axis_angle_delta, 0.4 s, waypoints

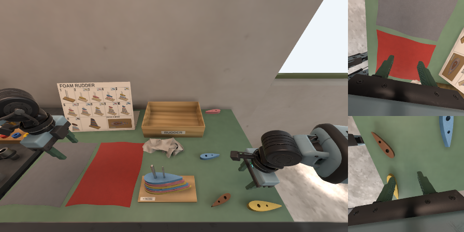R 324 -277 107, -1 1 -100, 100 0 -1, 55. L 399 402 196, 1 -1 -100, 100 0 1, 59. Base. Head 0 43. Camera 160 0 586, 73 0 -68, 0 -100 0

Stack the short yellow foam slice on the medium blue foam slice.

right position: -7.3 -5.3 -5.9; rotation: 0.29 -0.52 0.81 0.1
left position: 0.0 0.0 0.0; rotation: 0.20 0.97 0.13 0.1
base: 0.0 0.0 0.0
head: 0.0 -0.2
